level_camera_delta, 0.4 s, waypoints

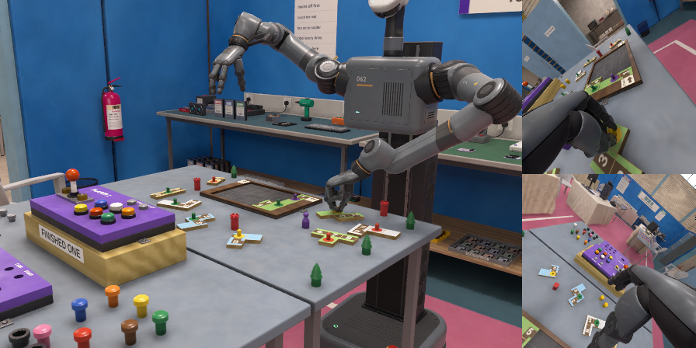R -98 122 1554, 0 100 0, -64 0 -77, 96, tips 17 -13 122, 29 106 123, 6 107 125, -13 40 67. L 241 482 1457, -6 100 2, 93 6 -36, 0, tips 15 -39 123, 24 -58 125, 6 -47 121, -13 -40 59. Base. Camera 511, 0 25 97, 100 0 0

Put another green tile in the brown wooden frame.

Rt500500500i500500500r500500501 L485462508499495500500t505477490i498519492m500505498r500499498 B500500500
